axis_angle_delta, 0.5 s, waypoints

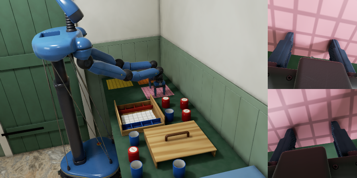R 684 -50 13, 0 0 -100, 100 -8 0, 70. L 696 121 13, 0 0 -100, -100 7 0, 70. Base. Camera 36 -1740 955, 21 87 -44, 96 -27 -8

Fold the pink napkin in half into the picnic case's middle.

right position: 0.0 0.0 -0.4
left position: 0.0 0.0 -0.4; rotation: -0.12 -0.99 0.04 0.2; gripper: 7.0
base: 0.0 0.0 0.0
